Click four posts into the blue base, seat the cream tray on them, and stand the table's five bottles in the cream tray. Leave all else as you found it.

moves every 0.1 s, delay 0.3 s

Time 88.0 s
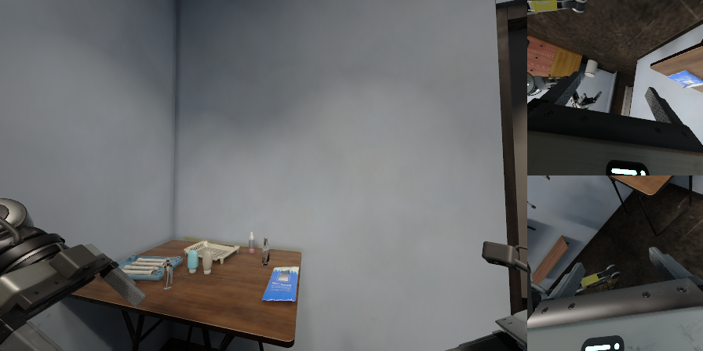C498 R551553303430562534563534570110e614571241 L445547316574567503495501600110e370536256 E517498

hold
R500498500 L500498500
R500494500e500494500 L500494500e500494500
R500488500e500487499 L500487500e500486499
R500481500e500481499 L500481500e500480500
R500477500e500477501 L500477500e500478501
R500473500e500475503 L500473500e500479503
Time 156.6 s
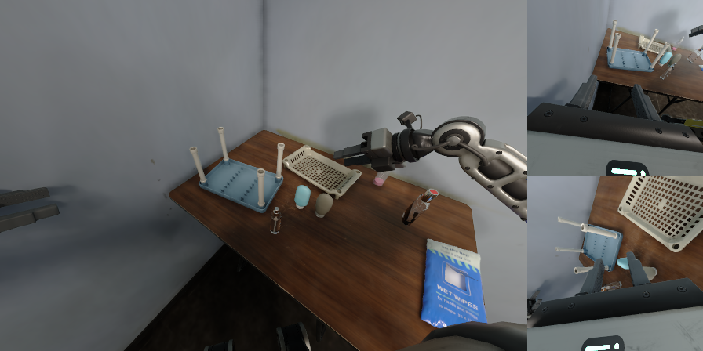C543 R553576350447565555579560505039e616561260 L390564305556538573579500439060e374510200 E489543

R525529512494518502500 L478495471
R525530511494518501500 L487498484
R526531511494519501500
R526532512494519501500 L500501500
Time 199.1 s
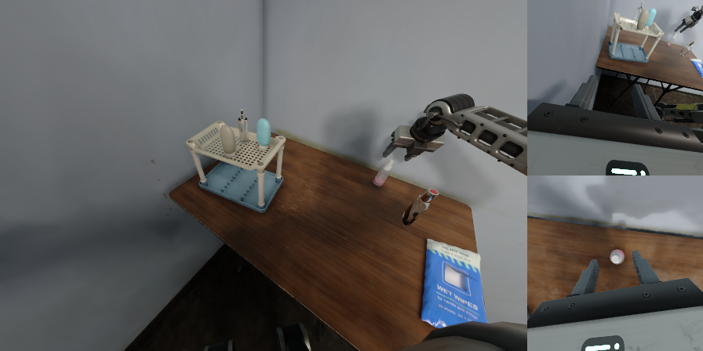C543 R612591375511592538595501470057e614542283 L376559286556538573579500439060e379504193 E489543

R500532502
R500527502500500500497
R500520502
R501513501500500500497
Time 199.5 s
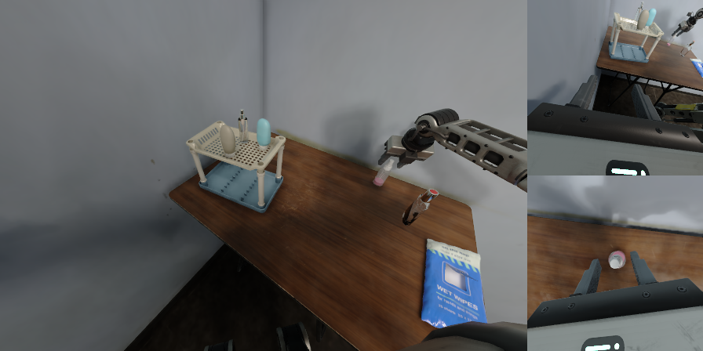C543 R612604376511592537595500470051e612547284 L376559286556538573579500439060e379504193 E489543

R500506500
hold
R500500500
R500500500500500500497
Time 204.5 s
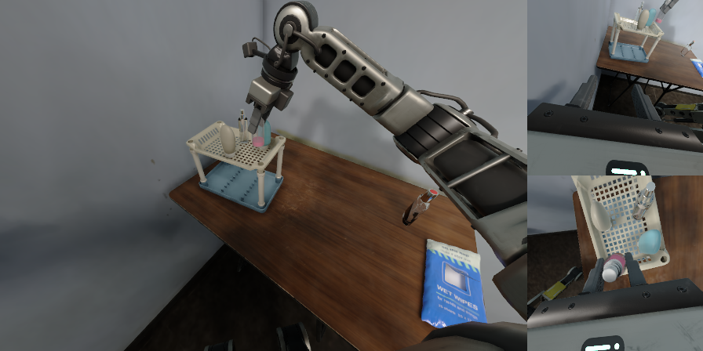C543 R489555358466592518547501588033e565537319 L376559286556538573579500439060e379504193 E489543

hold
R501508500501499500500
R501517500
R501521500
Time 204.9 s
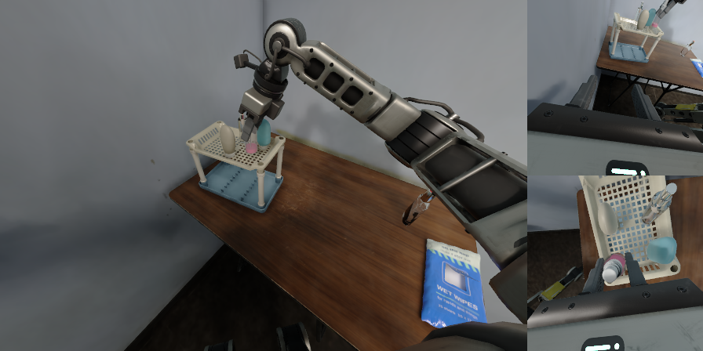C543 R488559358465592517546501589033e565538319 L376559286556538573579500439060e379504193 E489543

R501520500
R500516500
R500510500
R500504500
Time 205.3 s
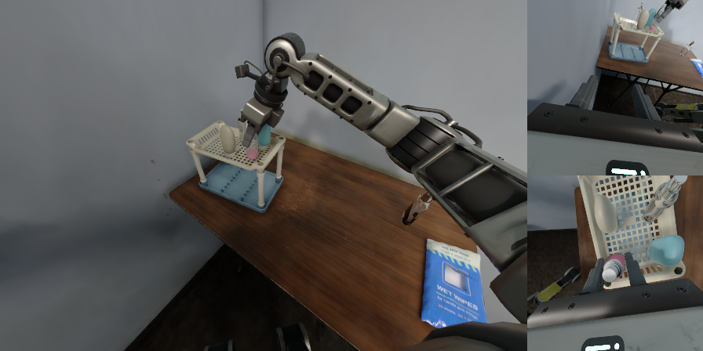C543 R488566358465592518545500589033e567543317 L376559286556538573579500439060e379504193 E489543

hold
hold
R500503500500500499515
hold
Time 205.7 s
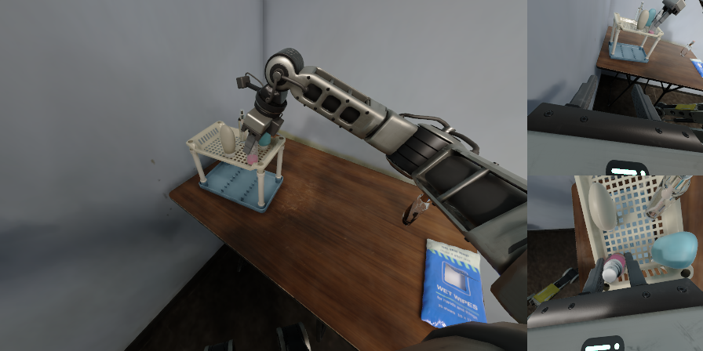C543 R488569358465592518545500589033e568544317 L376559286556538573579500439060e379504193 E489543

hold
R500499500
hold
hold
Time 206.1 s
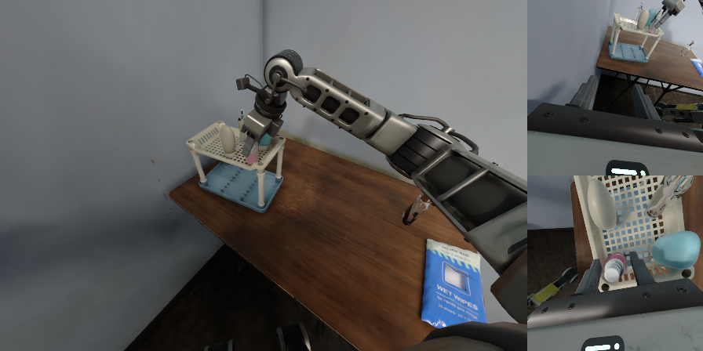C543 R488570358466592518545500589048e567544317 L376559286557538573579500439060e379504193 E489543

hold
R501488500
R502476499
R502467498
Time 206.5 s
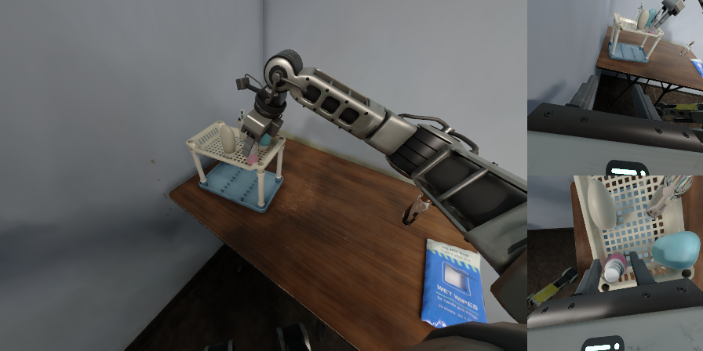C543 R488569358466592518545500589048e567544317 L376559286556538573579500439060e379504193 E489543

R503463498
R507462498500502500500
R513466498500504500500
R525479496500509500500
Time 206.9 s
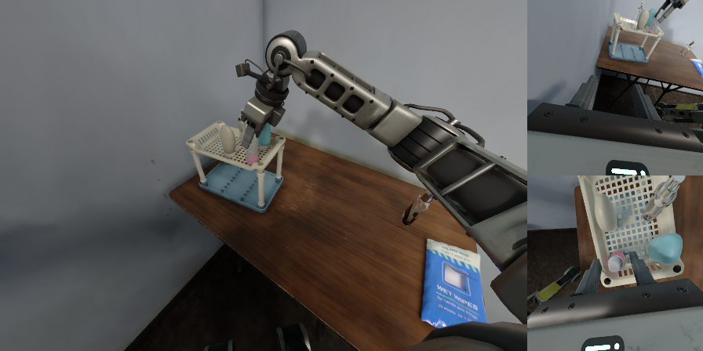C543 R489558357466592518545500589048e566537319 L376559286556538573579500439060e379504193 E489543

R536493495501514501500
R544503494501517501500
R548508493501518500503
R549510493501519500500
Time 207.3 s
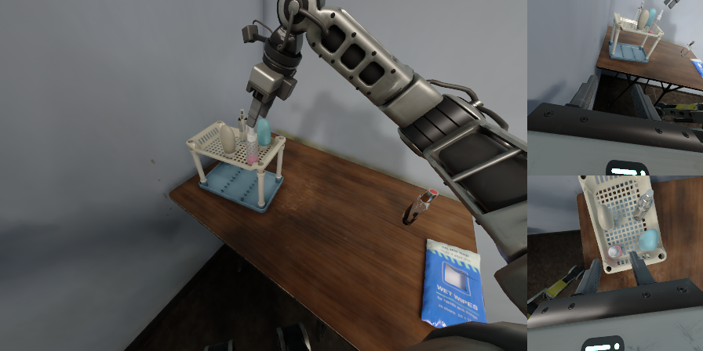C543 R497546356467592522554499584048e574533317 L376559286557538573579499439060e379504193 E489543

R549511493501519500500
R549512493501519500500
R549513493501519500500
R549514495501519500500
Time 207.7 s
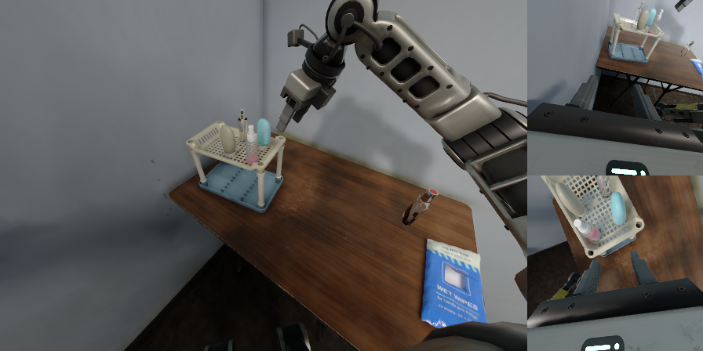C543 R518550353474591532575498566051e591536308 L376559286557538573579500439060e379504193 E489543

R550514497501519500500
R551515500502519500500
R551516501502519500503
R551517501501519500500
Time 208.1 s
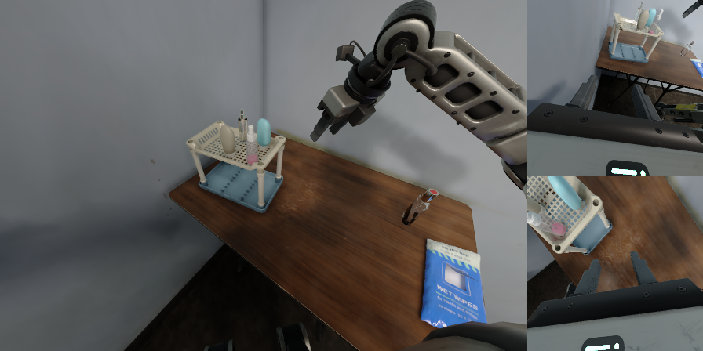C543 R540556350484590540591498541051e607538294 L376559286557538573579500439060e379504193 E489543

R552517499501519500500
R552518496501519500500
R552519493501519500500
R552520490502519500500
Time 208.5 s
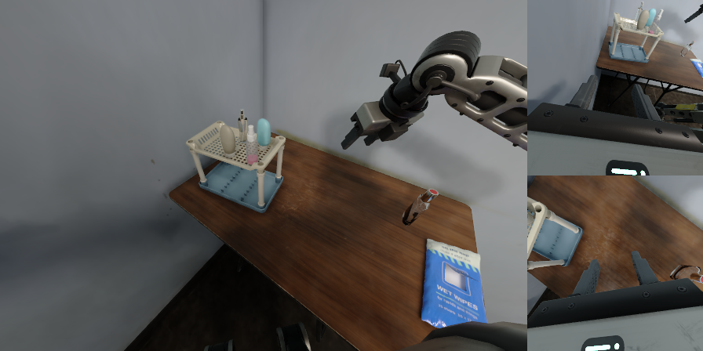C543 R562563350496589545599497513054e618535278 L376559286557538573579500439060e379504193 E489543

R551521487502519500500
R549521485501519500500
R547522483501519500500
R546523482502519500500
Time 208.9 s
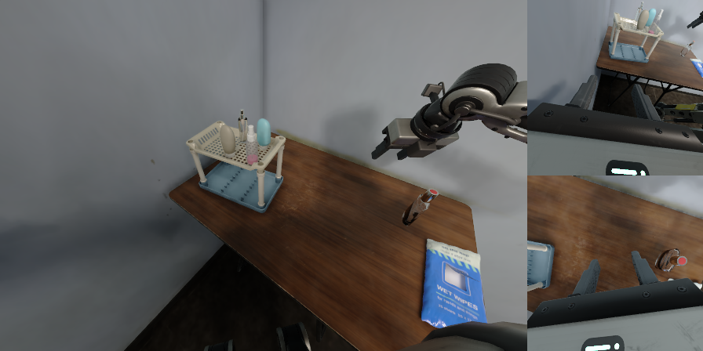C543 R585571346510588547599498484054e624526261 L376559286557538573579500439060e379504193 E489543

R545523483502519501500
R540521487501517501500
R532517491501513500500
R518509495500507499500
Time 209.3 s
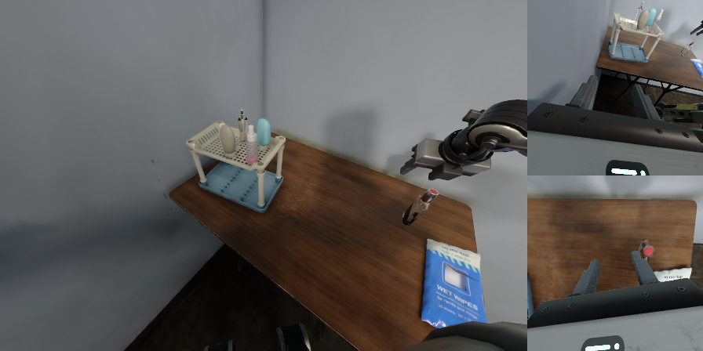C543 R606581338522587544590499456054e624517250 L376559286556538573579500439060e379504193 E489543

R505503498
R500500500500500500500
hold
hold
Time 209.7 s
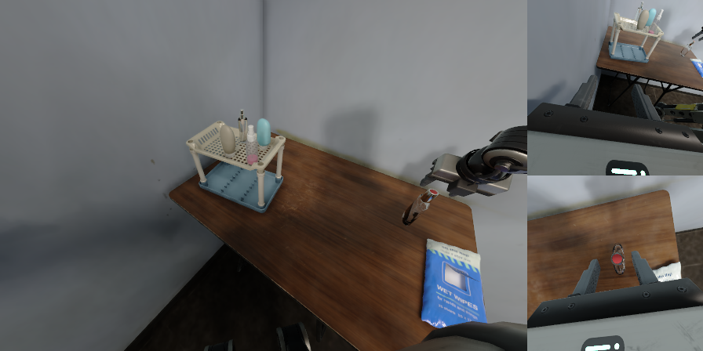C543 R617587335529587541582500443054e624515248 L376559286556538573579500439060e379504193 E489543

R501509501500501500500
R502520502500501500497
R502529503
R502532503
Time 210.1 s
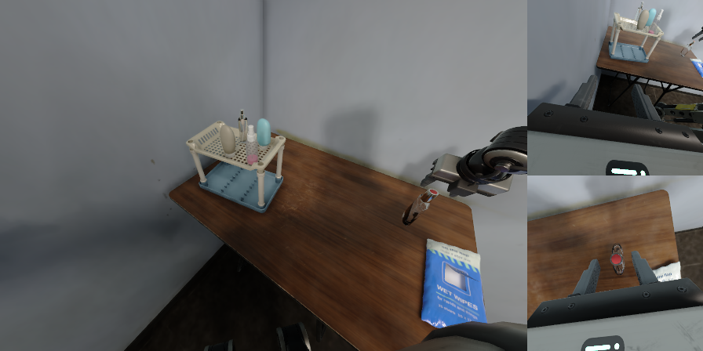C543 R617587335529587541582500443054e624516249 L376559286556538573579500439060e379504193 E489543

R502532502500500500497
R502528502
R501520502500501500497
R500512501
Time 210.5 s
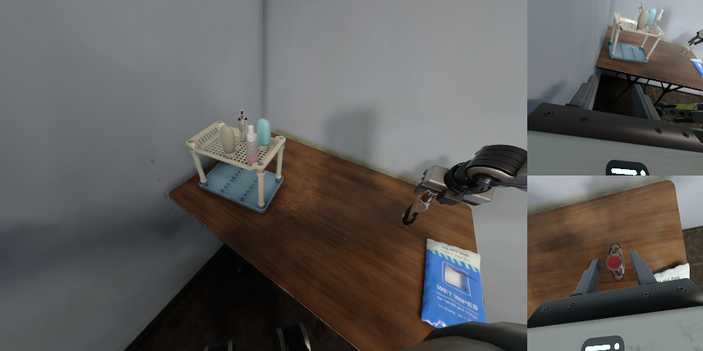C543 R618600336529587540581500442048e624520254 L376559286556538573579500439060e379504193 E489543

R500506500500500500497
hold
hold
R500500500500500500497
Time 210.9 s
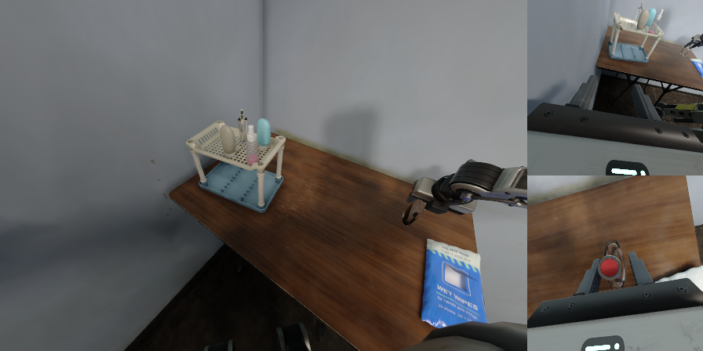C543 R618608336529587540581500441042e624523257 L376559286556538573579500439060e379504193 E489543

hold
R500500500500500500497
hold
R500500500500500500497
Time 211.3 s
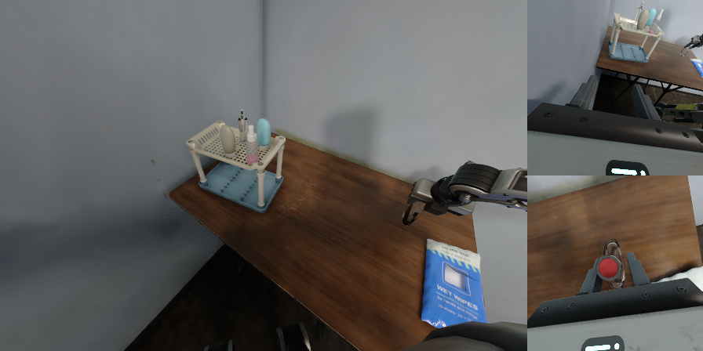C543 R619608336529587540581500441039e624523257 L376559286556538573579500439060e379504193 E489543

hold
R500500500500500500497
hold
R500500500500500500497
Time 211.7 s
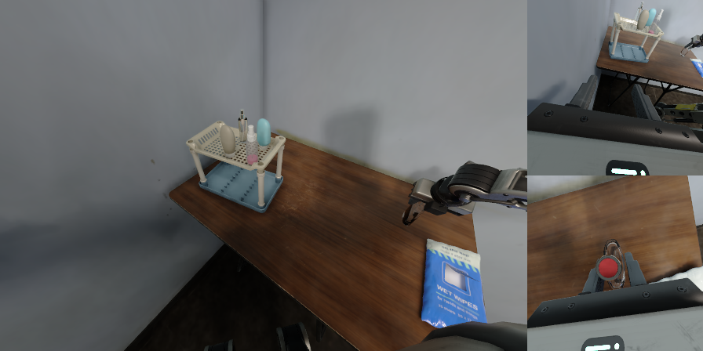C543 R619608336529587540581500441033e624523257 L376559286556538573579500439060e379504193 E489543

hold
R500500500500500500497
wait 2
R497489501500499500500
R492478503500498500500
R480471508500496500500
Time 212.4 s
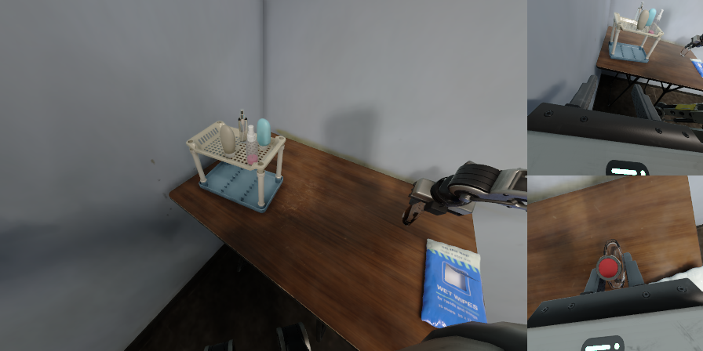C543 R618608336529587540581500442030e624523257 L376559286556538573579500439060e379504193 E489543

R467469512500494500500
R459469515500493500500
R456470516501492500500
R454471516501491500500
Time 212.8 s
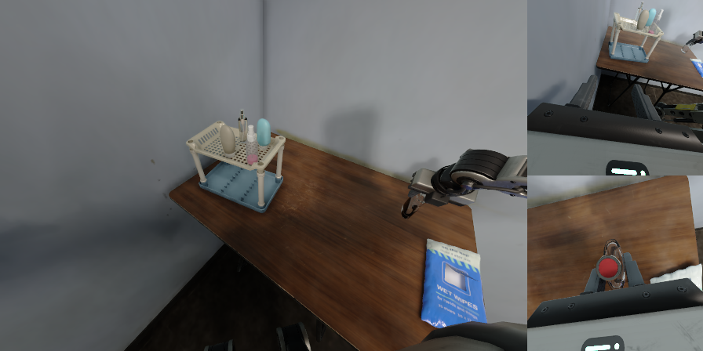C543 R610597340527587542584500446030e624522256 L376559286556538573579500439060e379504193 E489543

R454472516500491500500
R454472517500491500500
R454471517500491500500
R454471516500491500500e484515537
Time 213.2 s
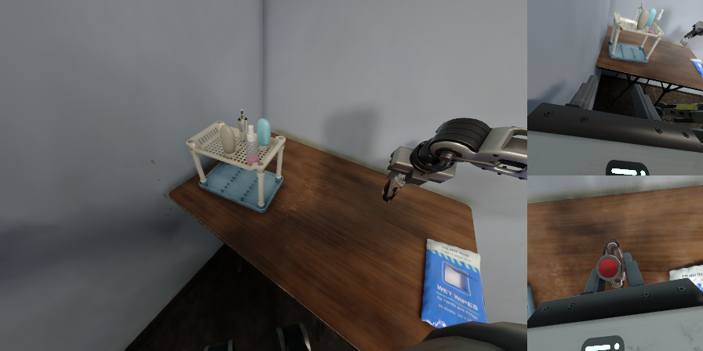C543 R591584347521587545590500457030e623530265 L376559286556538573579500439060e379504193 E489543

R454472516500491501500
R454471517501491500500
R454472516501491500500
R454471516500492500500
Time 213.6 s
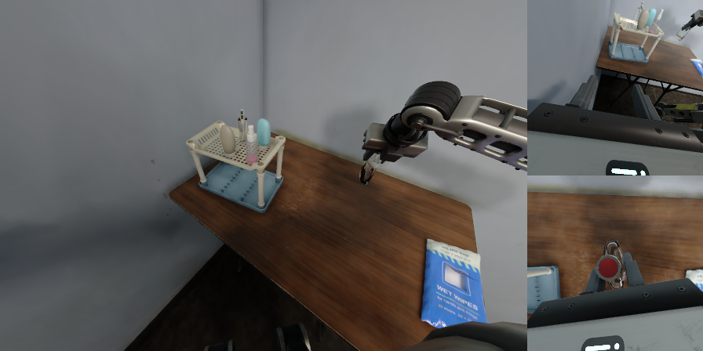C543 R570572354515587547595500470030e616537281 L376559286556538573579500439060e379504193 E489543

R454471516500492500500
R454471516500491500500
R454472516501491501500
R454472515501491501500
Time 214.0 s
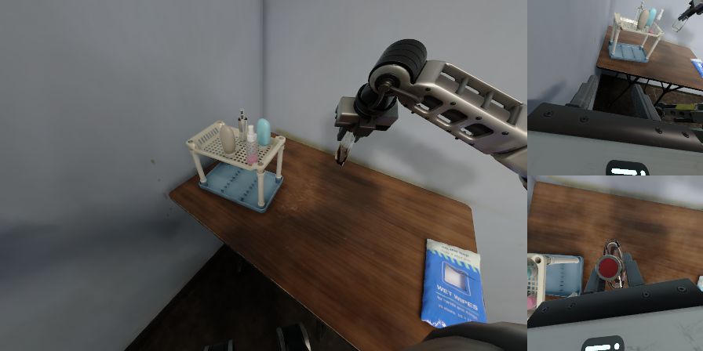C543 R550559361509587549599500483030e602539299 L376559286556538573579500439060e379504193 E489543

R454471515500491500500e463480524
R454471516500491500500e464472520 Le500503498
R454471516501491500500e463474517 Le500504498
R454472515501491500500e460477514
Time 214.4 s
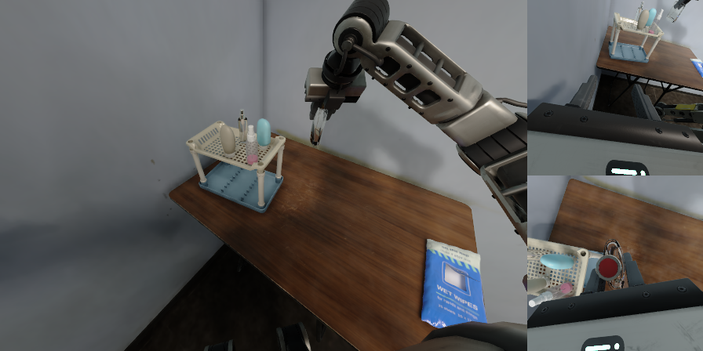C543 R530547369502587549600500497030e585533312 L376560286556538573579500439060e379504193 E489543

R453474516501491501500e458480511
R451478517500491501500
R450483517500491500500
R450487517501491500500
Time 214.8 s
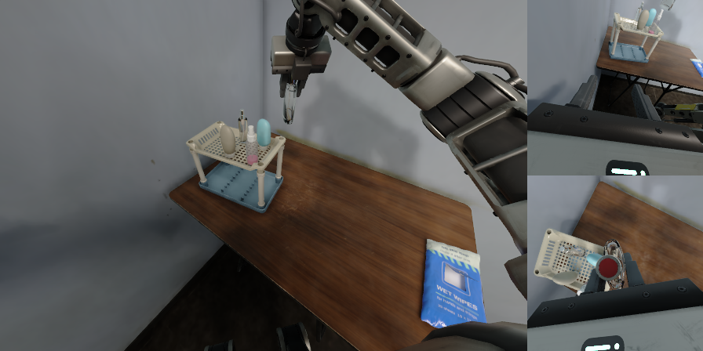C543 R510535376495587549599500510030e568523318 L376560286556538573579500439060e379505192 E489543

R451492516501490501500
R457497515501491501500
R464502513501493500500
R472507510501495500500
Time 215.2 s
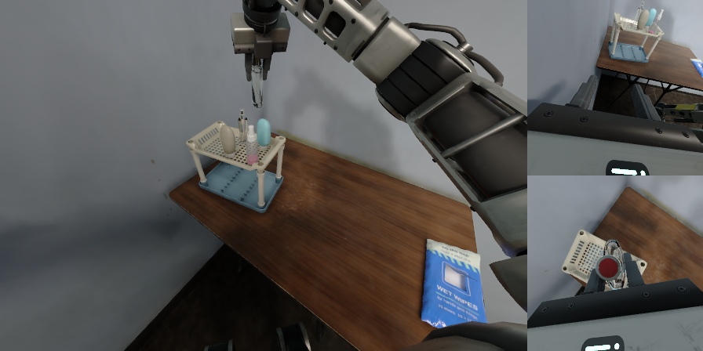C543 R488529383488587548597500524030e546515319 L376560286556538573579500439060e379505192 E489543

R479510508501496500500
R484513506500497501500
R486515505500497501500
R487518504
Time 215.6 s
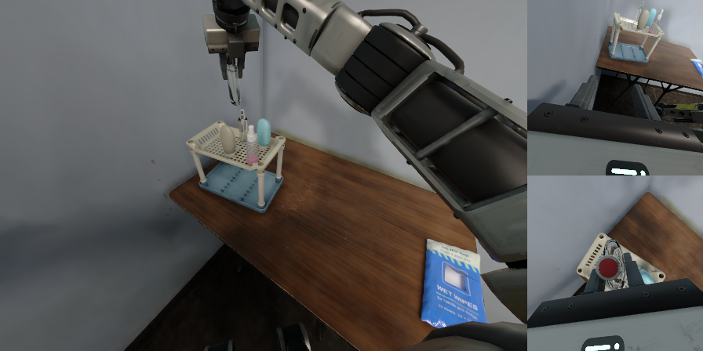C543 R474533388484587547594500533030e532513317 L376560286556538573579500439060e379505192 E489543

R488522504500498500500
R488530504500497500500
R489535504
R491533503500499500500
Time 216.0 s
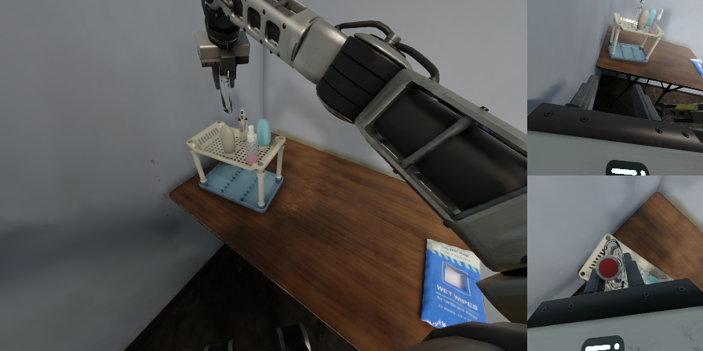C543 R469540390482587546593501536030e527516316 L376560286556538573579500439060e379505192 E489543

R494525502500499500500
R498513500
hold
hold
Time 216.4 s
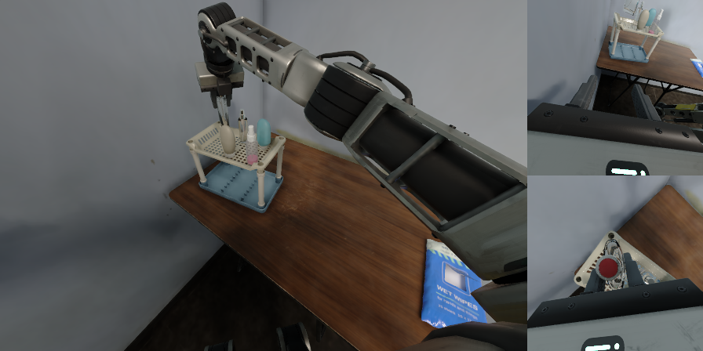C543 R465554392481587546592500538030e525522316 L376560286556538573579500439060e379505192 E489543

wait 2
R500499500
R500503500
R499511500
R500518500
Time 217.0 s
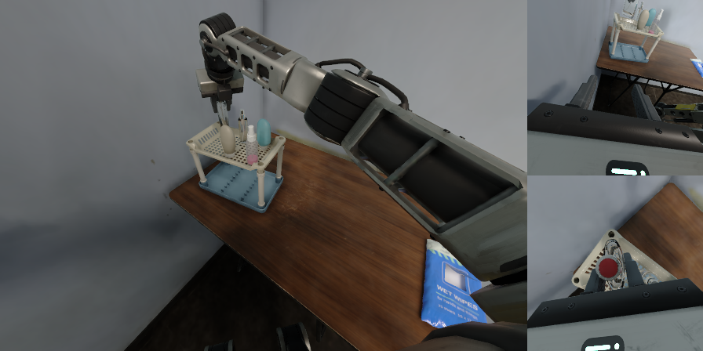C543 R465555391481587546592500538030e525523316 L376560286556538573579500439060e379505192 E489543

R500521500
R500517500
R500512499
R500505499
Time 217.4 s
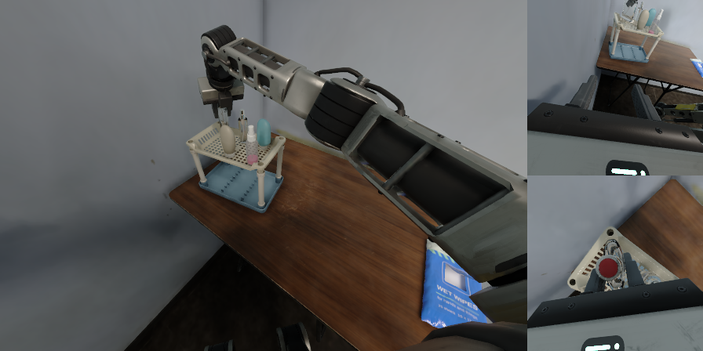C543 R465562392481587546592500538030e526527317 L376560286556538573579500439060e379505192 E489543

R500502500
hold
hold
R500500500501499500515
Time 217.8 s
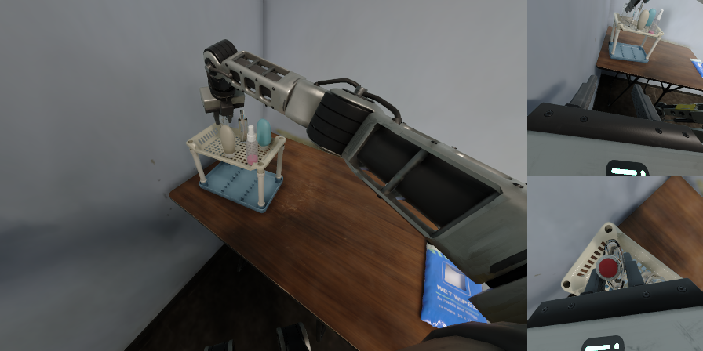C543 R465565391480587546592500539030e527529317 L376560286556538573579500439060e379505192 E489543

hold
R500501500500500500500
hold
hold
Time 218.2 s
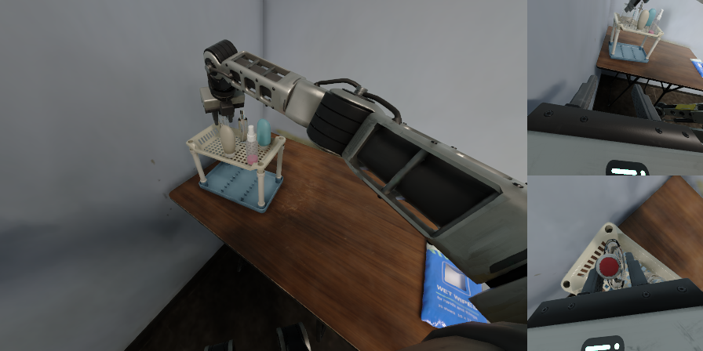C543 R465565392480586546592500539045e528529317 L376560286556538573579500439060e379505192 E489543

hold
R501490499
R501479498
R501472497
R501470497
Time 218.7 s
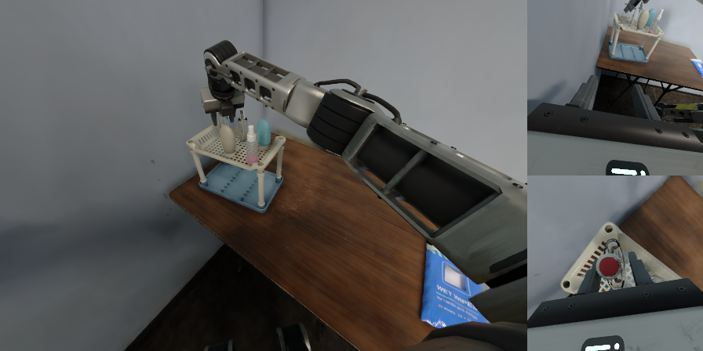C543 R465565391480587546592500539045e527529317 L376560286556538573579500439060e379505192 E489543

R502471497
R503472497
R508471496
R514468493500500500505
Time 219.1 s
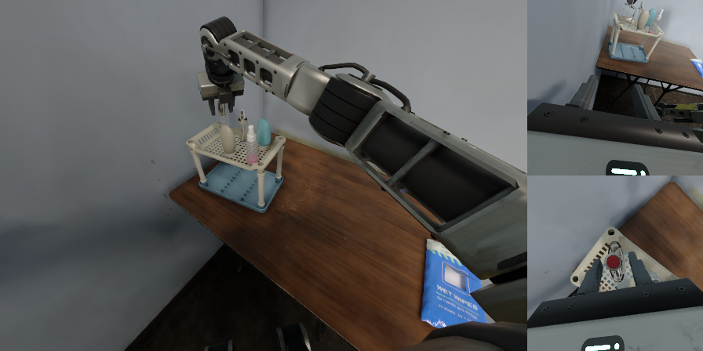C543 R465553390480587546592500539045e527522317 L376560286556538573579500439060e379505192 E489543

R523466490
R529465487e530492506
R530469487e528494505
R525475489
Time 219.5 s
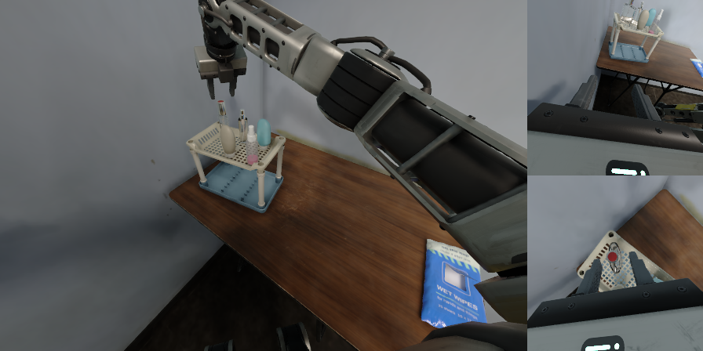C543 R470540388480587546592500539050e534516318 L376560286557538573579500439060e379505192 E489543

R514486494
hold
R500501500
hold
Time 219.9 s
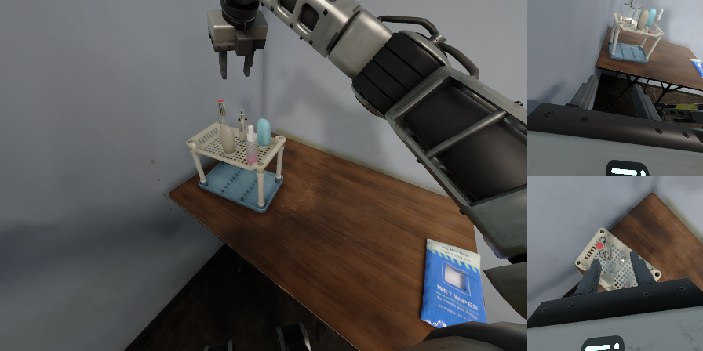C543 R481527382480586546592500539050e543514319 L376559286557538573579500439060e379505192 E489543

hold
hold
hold
hold
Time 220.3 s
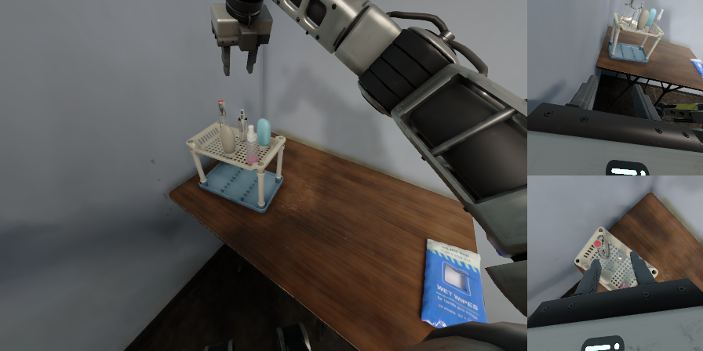C543 R482527382480587546592500539050e543514319 L376559286556538573579500439060e379505192 E489543

hold
hold
hold
hold
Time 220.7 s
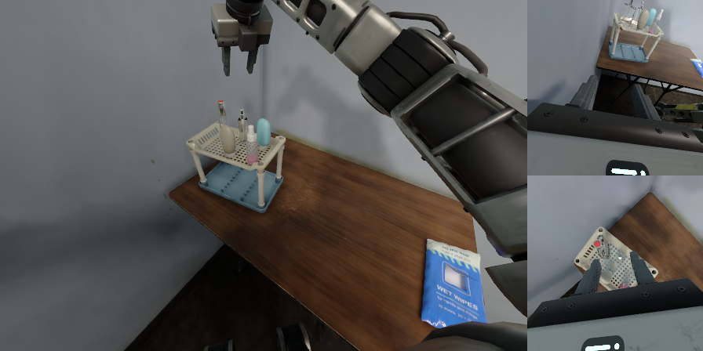C543 R482527382480587546592500539050e543514319 L376559286556538573579500439060e379505192 E489543

hold
hold
hold
hold
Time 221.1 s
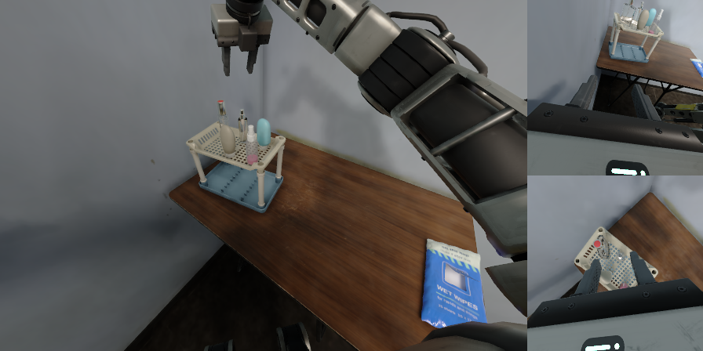C543 R482527382480587546592500539050e543514319 L376559286556538573579500439060e379505192 E489543

done
